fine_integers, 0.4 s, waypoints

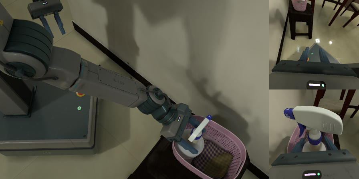R 658 -323 602, 73 -44 -52, -47 -88 8, 70. L 176 78 669, 34 -68 -65, -80 -57 17, 35. Camera 453 -541 1326, 1 49 -87, 100 -2 0
65787,-32277,60249,24398,-5497,13370,6964,17573,7775,66861,22299,-10467,8907,3533

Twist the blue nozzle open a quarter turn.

65810,-32293,60337,24396,-5491,13372,2964,17499,7722,66791,22296,-10458,8914,3533
